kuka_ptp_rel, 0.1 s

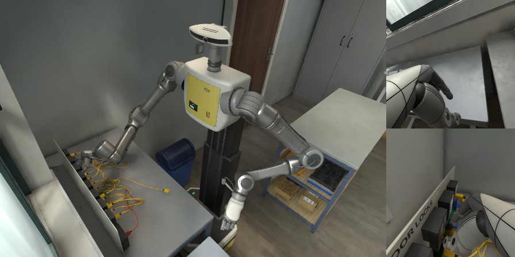R joints 22 29 -37 88 -10 -95 140, 652 -362 143, 49 -4 -87, -7 -100 1, 4, tips 16 36 134, 20 63 135, 7 49 68, -11 47 60. L joints -36 47 -25 132 -15 -57 83, 297 369 118, 8 -15 -98, -87 -50 1, 18, tips 15 -27 135, 16 -75 135, 7 -47 80, -11 -43 71. Torso joints 917. Base. Camera 859 690 1146, -56 -56 -61, -73 68 4

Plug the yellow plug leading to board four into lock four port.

R: PTP_REL {A1 -0.08, A2 0.04, A3 0.04, A4 0.19, A5 -0.02, A6 -0.09, A7 -0.04}
R: GRIP(0.0)
R: SET_thumb({thumb_x 1.0, thumb_y 3.2, thumb_z -2.1})
R: SET_index({index_x 1.0, index_y -3.2, index_z -2.1})
L: GRIP(17.5)
